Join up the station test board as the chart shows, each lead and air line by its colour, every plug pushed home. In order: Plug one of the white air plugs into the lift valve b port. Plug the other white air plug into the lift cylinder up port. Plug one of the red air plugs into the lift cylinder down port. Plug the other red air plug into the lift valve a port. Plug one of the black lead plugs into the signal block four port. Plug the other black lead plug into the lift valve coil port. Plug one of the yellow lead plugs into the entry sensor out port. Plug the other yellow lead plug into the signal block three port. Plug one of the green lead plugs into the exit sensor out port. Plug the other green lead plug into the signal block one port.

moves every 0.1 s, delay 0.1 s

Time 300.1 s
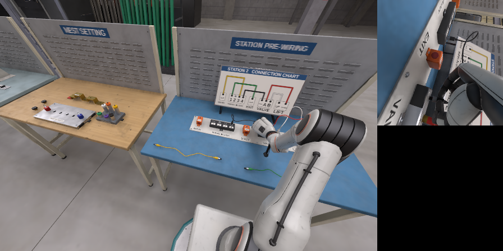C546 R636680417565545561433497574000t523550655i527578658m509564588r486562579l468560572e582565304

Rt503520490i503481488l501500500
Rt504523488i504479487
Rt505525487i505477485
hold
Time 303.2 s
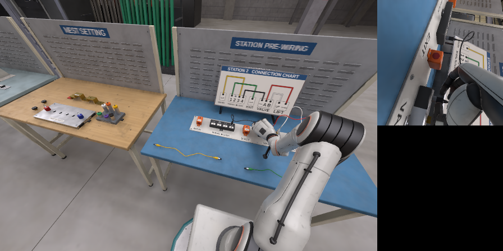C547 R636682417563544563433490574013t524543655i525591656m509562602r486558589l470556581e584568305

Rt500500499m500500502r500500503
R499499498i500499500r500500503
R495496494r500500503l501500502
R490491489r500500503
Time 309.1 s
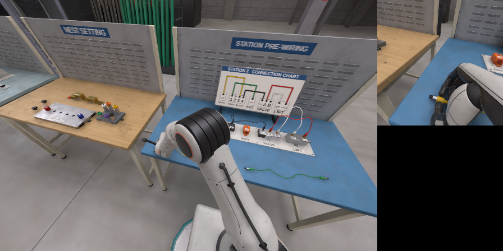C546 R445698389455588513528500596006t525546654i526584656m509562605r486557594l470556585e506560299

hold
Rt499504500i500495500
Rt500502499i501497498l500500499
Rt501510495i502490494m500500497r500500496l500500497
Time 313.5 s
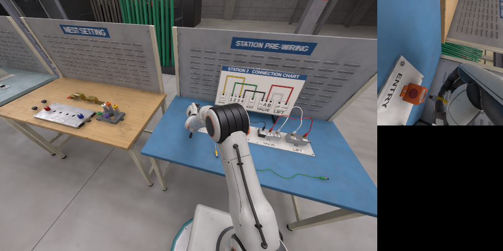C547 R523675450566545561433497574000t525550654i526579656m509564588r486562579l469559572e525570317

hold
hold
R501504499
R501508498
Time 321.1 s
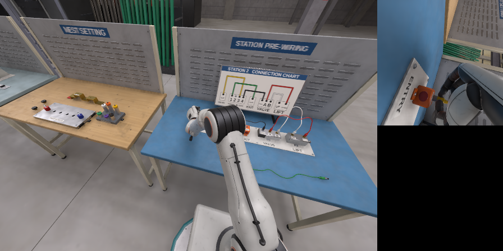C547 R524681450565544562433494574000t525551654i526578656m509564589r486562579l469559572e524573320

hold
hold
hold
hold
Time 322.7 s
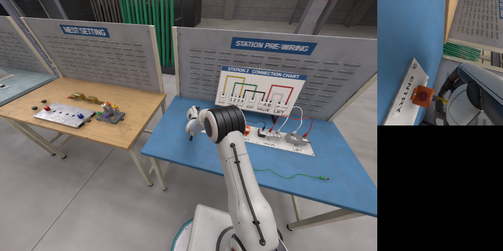C547 R524681450565544562433494574000t525551654i526578656m509564589r486562579l469559572e524573320

hold
hold
hold
Rt505520489i503483490
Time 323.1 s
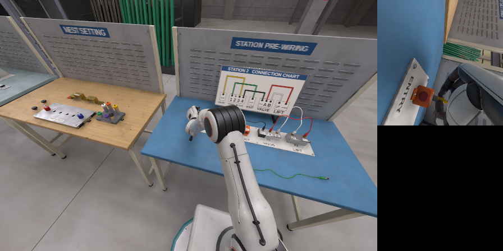C547 R524681450565544562433494574000t525551654i526578656m509564589r486562579l469559572e524573320

Rt503510495i502491496
Rt499500500i498500500
R500501498t498499500
Rt500498500i499501499
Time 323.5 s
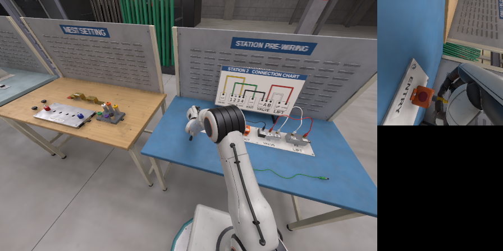C547 R523681450565544562433494574001t525549654i527579657m509564589r486562579l469559572e524573320

Ri500502499
Rt501497499i500503499
Rt500490502i498511500m500498507r500500504l500499502
Rt499492501m500497510r500497508l501497507
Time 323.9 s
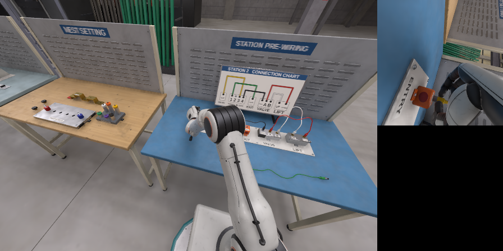C547 R523681450565544562433494574006t525546654i526583656m509564589r486562579l469559572e524574320

Rt499497500m500498510r500494507l501498505
Rm500500508r500497507l501498508
Rm500501506r499501505
Rr500501505l501499505
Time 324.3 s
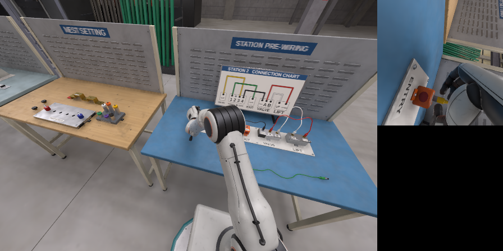C547 R524681450565544562433494574014t524541654i524592656m509561602r486557589l469556581e524574320

R498496496r500500503
R493493492r500499502l501500502
R485486485l500500501
R478479478
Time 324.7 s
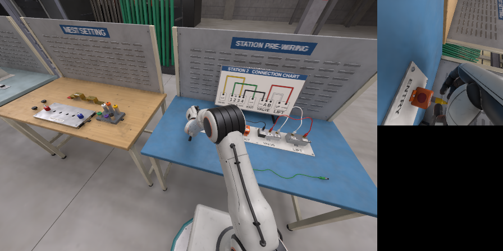C547 R521680448565544562433494574014t524541654i524592656m509562605r486557593l470555584e523572319

R473470473
R471462470
R475461467502499500500
R485470466505497501500
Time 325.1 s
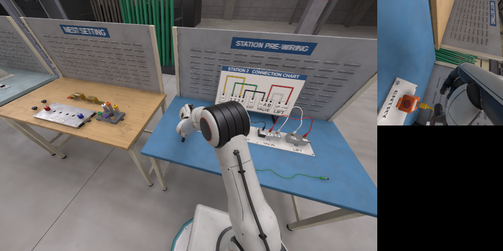C547 R509666436564544563433493573014t524541654i524592656m509562605r486557594l469555585e520562309

R500484468507493503500
R511494470509489505500m500500501
R519500471508487510500
R521502470506484515500
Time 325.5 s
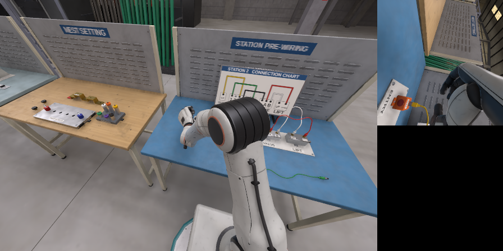C546 R509660424553539575425481563014t524541654i524592656m509562605r486557594l469555585e523553300

R522501469504483519500
R523502469501482522500
R523502471498482524500
R523502472495481526500
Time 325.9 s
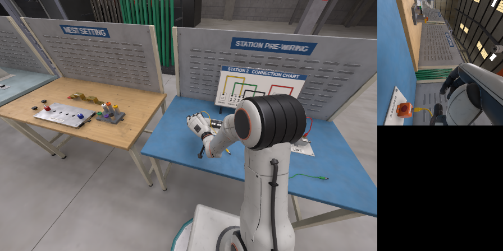C546 R516661411519546587421455541014t524541654i524592656m509562605r486557594l470555585e536550298

R523502472492480527500
R524502473489478526500
R523502475487474523500
R523502476486471520500
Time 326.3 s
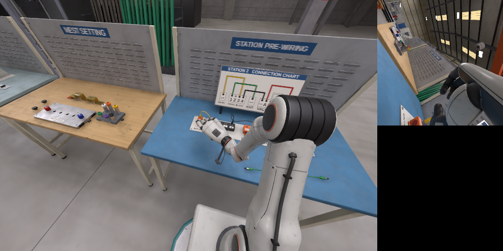C546 R523662399474555579433431526014t524541654i524592656m509562605r486557594l470555585e554552302

R522502477486469514500
R519502480487468506500
R516501484488468499500
R513500486488468493500
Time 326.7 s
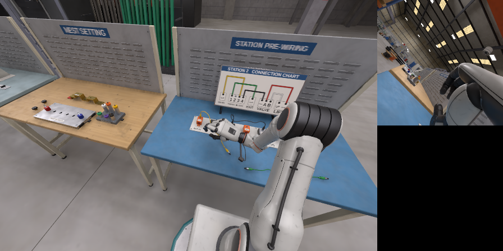C547 R529663389435560546436424510014t524541654i524592656m509562605r486557594l470555585e569562308

R511500488488469488500
R508501490488469483500
R504505493488471479500
R500508498489472476500
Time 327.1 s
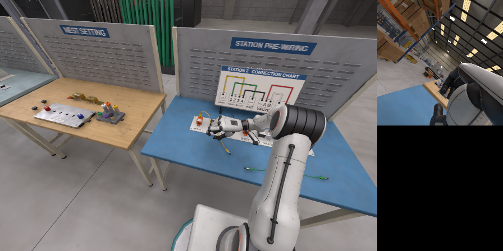C547 R533665382437577504423437489014t524541654i524592656m509562605r486557594l470555585e570569314

R496512502489472473500
R493515503489473470500
R491517503490475466500
R491518502491477464500
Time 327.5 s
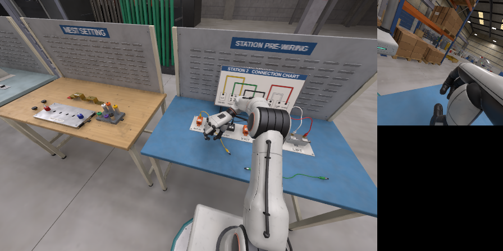C547 R533671380477593470413467464014t524541654i524592656m509562605r486557594l470555585e559578324

R493515502493481468500
R495511501496487477500
R498505500499493486500
R499502499
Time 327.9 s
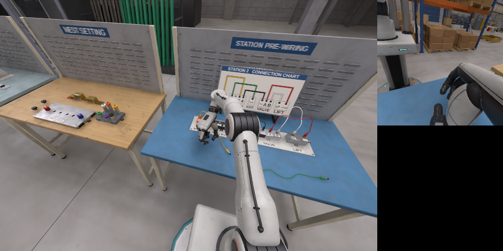C547 R533677381523589461417497445014t524541654i524592656m509562605r486557594l470555585e544588331

R500499499501499499500
hold
hold
R506499499500501500500
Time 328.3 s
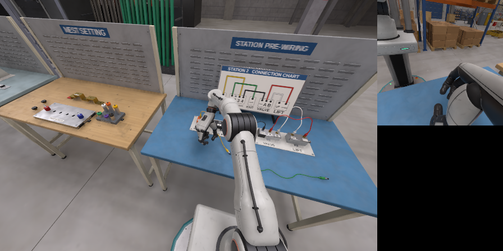C547 R533678381527588462418500443014t524541654i524592656m509562605r486557594l470555585e542589331

R514498500500503500500
R527496501501505500500
R538496501502506501500
R546499501502507501500
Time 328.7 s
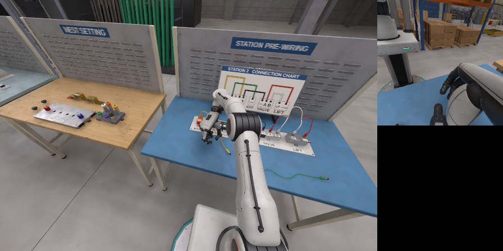C547 R541677381525589461415501448014t524541654i524592656m509562605r486557594l470555585e546588331

R548506501502507500500
R539517501501505500500
R526525501499503500500
R512523500499500500500
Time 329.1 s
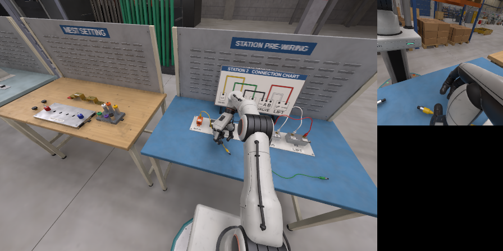C547 R558682382520589460410500456014t524541654i524592656m509562605r486557594l470555585e556590331

R504516499
R499507499
hold
hold
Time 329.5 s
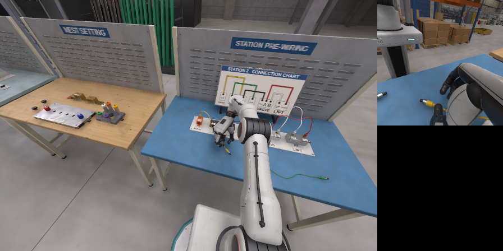C547 R560688382520589459410500456014t524541654i524592656m509562605r486557594l470555585e558596332

hold
R503503494500500500500
R506509489
R509515484499500500500
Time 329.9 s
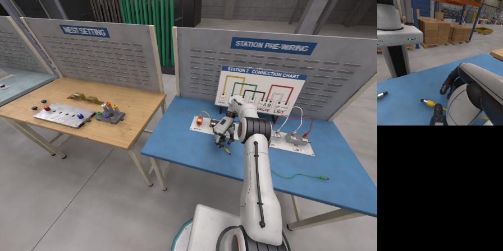C547 R561689381520589459410500456014t524541654i524592656m509562605r486557594l470555585e558596332

R509518483
R506517488500499500500
R503513495
R500507499
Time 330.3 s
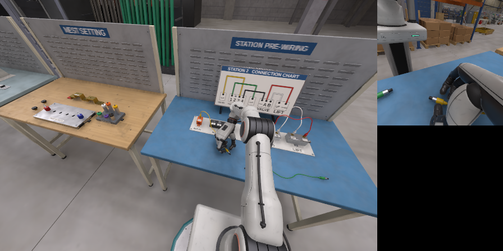C547 R564697376521589458411500455014t524541654i524592656m509562605r486557594l470555585e560595332

hold
hold
hold
Rt500503500i500498500
Rt500505500i500495500
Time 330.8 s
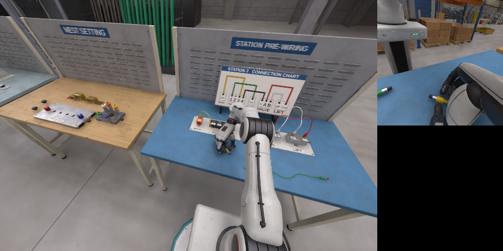C547 R564698376521589459411500455014t524541654i524592656m509562605r486557594l470555585e560596332

hold
R501500499i500495500
Rt500502500i500495500
Ri501495500
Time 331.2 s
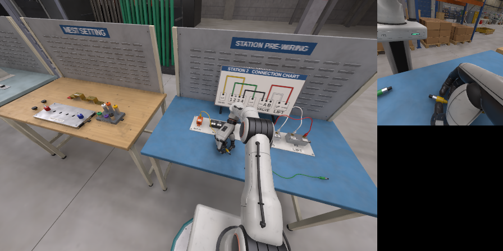C547 R564698376521589459411500455007t524546654i525587656m509562605r486557594l470555585e560596332

Rt500503500i501495500
Rt500503500i501495500
Rt500504500i500495500
Rt500503499i500496498
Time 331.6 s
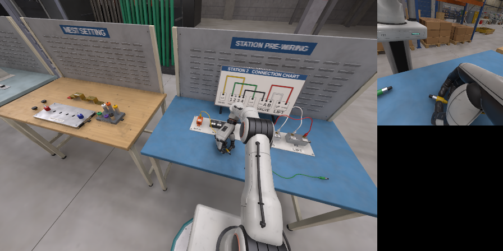C547 R564698376521589459411500455002t524548654i526581657m509562605r486557594l470555585e560596332

Rt501512494i502488493m500500496r500500497l501501497
Rt502520490i504480488m500499495r500500496l501501496
R500498499t503522489i504479488m500500495r500500496l501501496
R500491499t503518492i503483491m500500495r500500496l501501496
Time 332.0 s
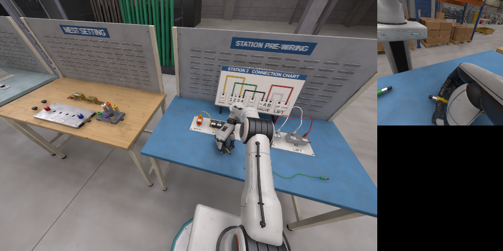C547 R564698376521589459411500455000t524550654i526578656m509561602r486557591l470556582e560596332

R500483499t502514494i501487493m500500495r500500496
R501471499t502510496i501491496m500500496r500501496l500501497
R501461499501501501500i502491495m500500496r500501496l500501497
R503458502505506509500t502512495i502489495m500500496r500501496l500501497
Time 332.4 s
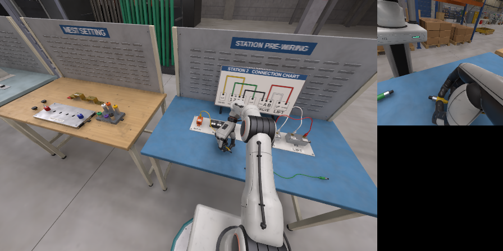C547 R564691376521589459411500455000t524550654i526578656m509561596r486558586l470557578e560592330

R506463504509511518500t503514494i502487493m500500496r500501496l500501497
R509476507514517525500t503516492i503485491m500501497l500501497
R509489508518522530500t503518491i503483490m500502498r499502498l500501498
R509496509519525530500t503521489i500482488m500502498r499502498
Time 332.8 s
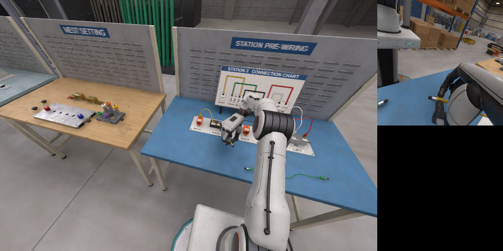C547 R564677379495596471407485467000t524550655i530578657m509562591r486559581l469559573e567581323

R507498509520527529500t504523488i500480487
R505498509521529525500r500501499
R504498509520530521500
R502498510518531517500
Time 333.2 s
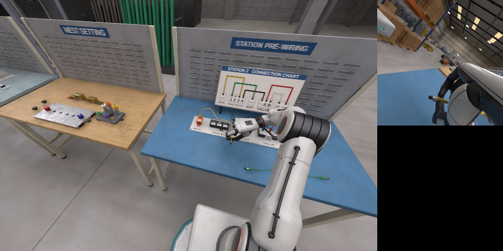C547 R564675385453588510412453493000t523551654i526578656m509564589r486560580l469559572e581575314

R500499511516530513500
R499498511514529508500
R498497512513530503500
R496496515513530496500
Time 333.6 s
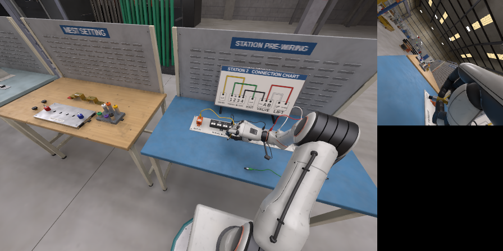C547 R565674393451570551425436516000t523551654i526578656m509564589r486561580l469559572e585569306

R494496517512530490500
R493496520511529483500
R493496522509527478500
R493495523506523474500
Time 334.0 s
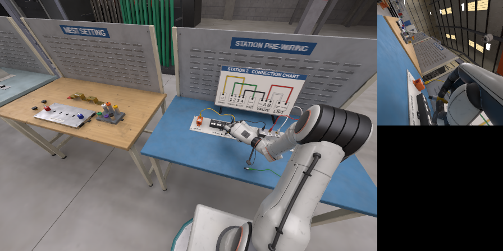C546 R565672402489562577428441537000t523551654i526578656m509564589r486561580l469559572e574558301

R493495523503520473500
R494495524500518473500
R495495524498516474500
R495494525496515477500
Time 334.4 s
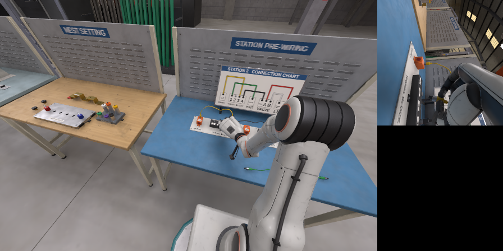C546 R566670413535554577425467557000t523551654i526578656m509564589r486561580l469559572e558551300

R496496523494513482500
R499502524494509487500
R504508527495506491500
R510514527
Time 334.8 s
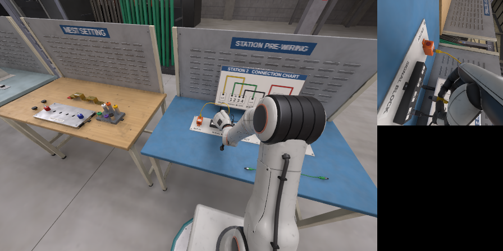C546 R566669424562546564431492572000t523551654i526578656m509564589r486561580l469559572e547552302

R512517526
R511516520
R508510514
R504504506
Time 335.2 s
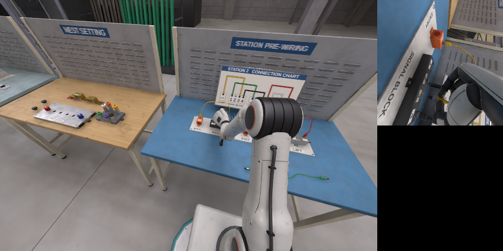C547 R571675434565545561433497574000t523551654i526578656m509564589r486561580l469559572e548560311

R501501501
Rt505521489i504482489
Rt505517492i503486492m500501499r500501498l500501499
Rt504512494i502490495m500501498l500501498
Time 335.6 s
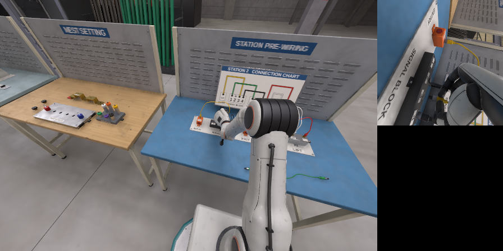C547 R572677436565545561433496574000t523551654i526578656m509564589r486561580l469559572e549561313

Rt503511495i501491496l500500499
R501500499m500499500r499501500
R501505498i502491495l501499501
R501510497
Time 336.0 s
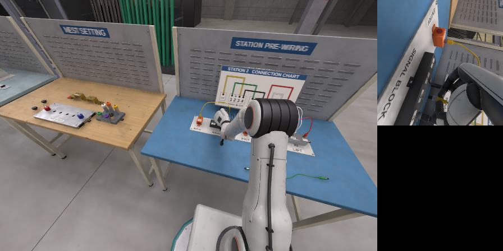C547 R572677436565545561433496574000t524550655i526578657m509564587r486561578l468560571e549562313

R501509497
R501505499
R501501500
R501501501
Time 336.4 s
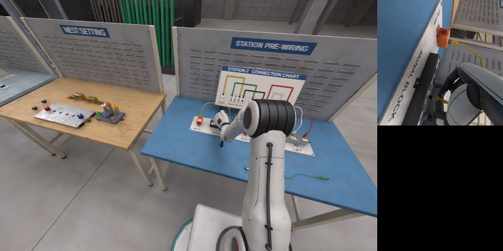C547 R572681436565545562433496574000t524550655i526578657m509564588r485562579l468559572e549564315

R501501502
R501501502t503512495i502490495m500500501
R501501499t503514493i502488493
R500502496t504516492i503486492
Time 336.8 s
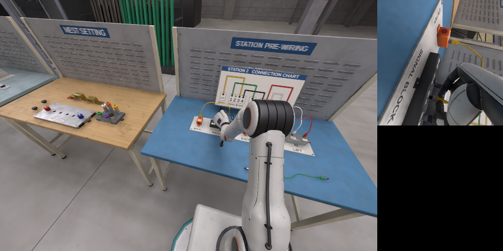C547 R572681437565545561433496574000t524550654i527578656m509564588r485562579l468559572e549564315

Rt504519491i503484491
Rt504520490i502482489
Rt504522488i499479486
hold
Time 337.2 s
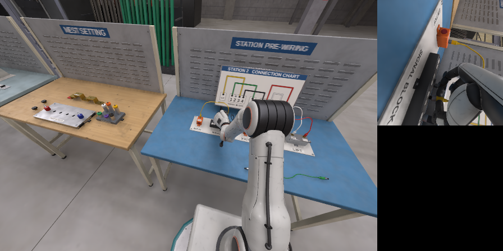C547 R572681437565545562433496574000t524551655i532578657m509564588r485562579l468559572e549564315

Ri502479487
hold
hold
R500500499
R500500499501500500500
